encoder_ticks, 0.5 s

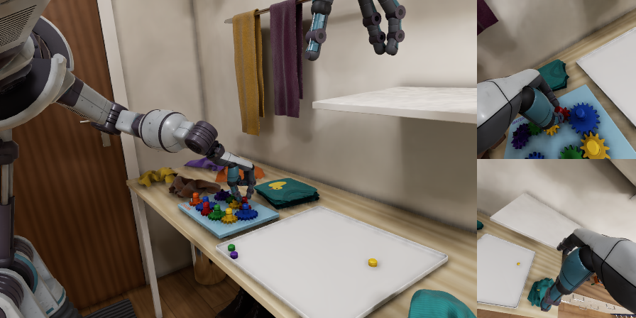R joints 127 77 -93 124 80 -80 48, 566 -352 525, 0 0 -100, 100 0 0, 119, tips 21 -14 152, 30 130 154, 6 130 155. L joints 51 57 -67 121 21 -72 81, 584 221 74, 2 -7 -100, -98 -21 -1, 6, tips 22 -39 153, 24 -76 155, 8 -55 83. Torso joints 550. Camera 165 -845 518, 35 90 -26, 92 -38 -8
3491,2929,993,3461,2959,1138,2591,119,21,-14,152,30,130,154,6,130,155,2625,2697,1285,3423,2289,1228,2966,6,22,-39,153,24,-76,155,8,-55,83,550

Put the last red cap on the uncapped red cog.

3491,2929,994,3461,2959,1137,2591,119,21,-14,152,30,130,154,6,130,155,2621,2695,1285,3418,2284,1232,2967,7,22,-39,153,24,-78,155,8,-55,83,550
